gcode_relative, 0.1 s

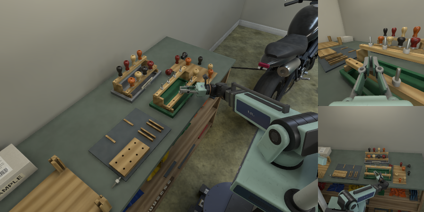R 592 -164 959, 79 61 3, 61 -79 0, 7. Base. Camera 210 593 1732, 40 -55 -74, -81 -58 -1

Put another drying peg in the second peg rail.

G91 G1 X0.0 Y0.0 Z-2.2 A0.0 B0.0 C0.0 S0.0
